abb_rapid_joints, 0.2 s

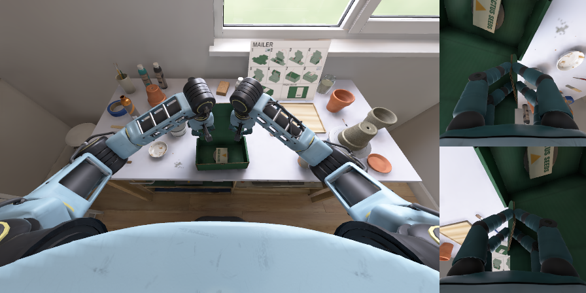R joints 45 19 -52 105 34 -110 -19, 483 -82 920, 26 -8 -96, 26 96 -1, 0, tips 19 -5 130, 19 8 131, -19 3 129, -19 -12 131. L joints 51 22 -59 105 -140 109 173, 474 78 921, 25 9 -96, -36 93 0, 0, tips 18 5 131, 19 -8 131, -19 -3 129, -19 11 131. Torso joints 711. Base. Head 1 60. Camera 120 1 1395, 50 1 -86, 1 -100 0
T_ROB_R: MoveAbsJ [45.3,19.4,-52.3,104.7,34.1,-110.3,-18.9], vmax, fine, tool0;
T_ROB_R: g_MoveTo 0.0;
T_ROB_R: Set_thumb [18.8,-5.1,130.1];
T_ROB_R: Set_index [18.6,8.5,130.9];
T_ROB_R: Set_middle [-18.6,2.5,129.5];
T_ROB_R: Set_ring [-18.6,-11.6,131.5];
T_ROB_L: MoveAbsJ [50.7,21.8,-58.9,105.2,-139.7,108.9,173.0], vmax, fine, tool0;
T_ROB_L: g_MoveTo 0.0;
T_ROB_L: Set_thumb [18.4,5.4,130.8];
T_ROB_L: Set_index [18.6,-8.3,131.2];
T_ROB_L: Set_middle [-18.6,-2.6,129.4];
T_ROB_L: Set_ring [-18.6,11.5,131.1];
Set_torso [711.0];
Set_base [0.0,0.0,0.0];
Set_head [0.7,59.6];

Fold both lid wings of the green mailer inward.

T_ROB_R: MoveAbsJ [44.6,22.4,-52.1,107.4,36.4,-108.0,-24.4], vmax, fine, tool0;
T_ROB_R: Set_thumb [18.8,7.1,123.7];
T_ROB_R: Set_index [18.6,-10.8,121.2];
T_ROB_R: Set_middle [-18.6,-8.2,123.5];
T_ROB_R: Set_ring [-18.6,9.7,122.2];
T_ROB_L: MoveAbsJ [50.1,24.5,-59.2,108.0,-138.4,106.9,167.6], vmax, fine, tool0;
T_ROB_L: Set_thumb [18.4,-6.4,124.7];
T_ROB_L: Set_index [18.6,11.5,120.8];
T_ROB_L: Set_middle [-18.6,7.0,124.2];
T_ROB_L: Set_ring [-18.6,-10.4,121.0];
Set_base [0.1,0.1,0.0];
